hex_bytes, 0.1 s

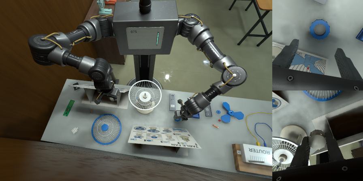R -187 764 316, 0 100 0, -95 0 30, 31. L 283 1002 244, 0 100 0, 100 0 5, 73. Base. Camera 1095, -4 90 43, 100 5 0

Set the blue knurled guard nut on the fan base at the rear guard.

800800800800800800FF9800800800800800800573800800800
